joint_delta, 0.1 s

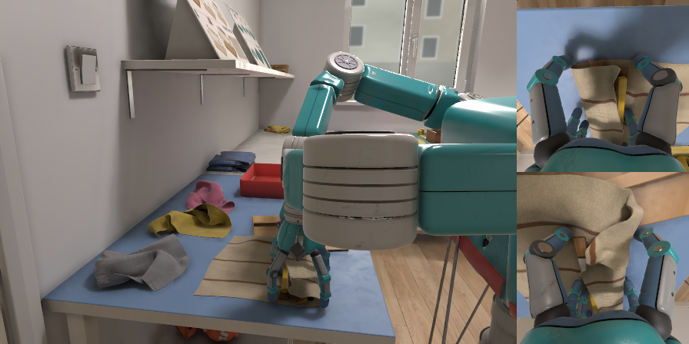R joints 114 29 -109 96 110 -57 -56, 437 -37 20, 0 1 -100, -71 71 0, 107, tips 0 -60 123, 60 0 123, 0 60 123, -60 0 123. L joints 91 39 -83 104 -91 79 129, 427 81 17, 0 0 -100, 71 71 0, 107, tips 0 60 123, 60 0 123, 0 -60 124, -60 0 123. Torso joints 298. Base. Camera 398 663 371, 17 -95 -24, -98 -18 0

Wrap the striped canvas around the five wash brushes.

R500500500500500500500492t500504500i498500500m500498500r502500500 L501498499496504504493491t500495500i498500500m500502500r503500500 B500500500
